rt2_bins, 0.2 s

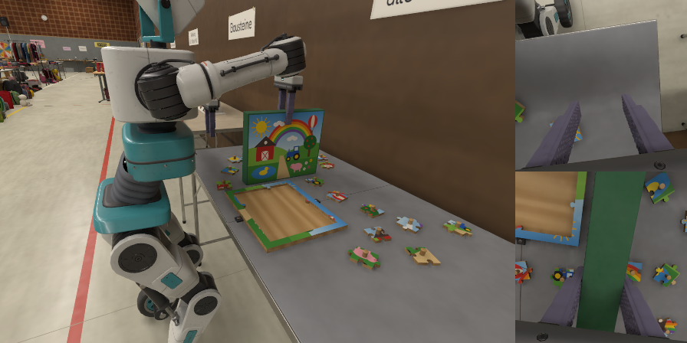R 515 26 250, 0 0 -100, 0 100 0, 45. L 310 370 126, 0 0 -100, 0 100 0, 59. Base. Camera -20 -818 458, 41 82 -40, 90 -43 4

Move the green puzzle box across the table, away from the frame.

0 128 128 138 128 128 128 176 128 128 128 128 128 128 138 128 128 128
